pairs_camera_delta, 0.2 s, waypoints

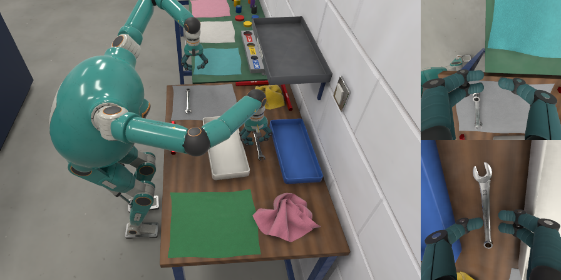R 189 8 1378, 10 67 73, -99 14 0, 23, tips 0 -21 130, 12 20 131, -12 20 130. L -78 -354 1652, 1 67 74, 100 -5 3, 22, tips 0 20 130, 12 -19 131, -12 -19 131. Base. Camera 1045, -1 -68 -74

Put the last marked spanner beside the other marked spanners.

R: position x=+3 y=+1 z=+2 rotation rx=+0.0 ry=-0.4 rz=+1.0 grip=+1 thumb thumb_x=+0 thumb_y=+0 thumb_z=+0 index index_x=+0 index_y=+0 index_z=+0 middle middle_x=+0 middle_y=+0 middle_z=+0 | L: position x=+0 y=+0 z=+0 rotation rx=+0.1 ry=+0.0 rz=+0.0 thumb thumb_x=+0 thumb_y=+0 thumb_z=+0 index index_x=+0 index_y=+0 index_z=+0 middle middle_x=+0 middle_y=+0 middle_z=+0 | base forward=+0 left=+0 turn_left=+0.0
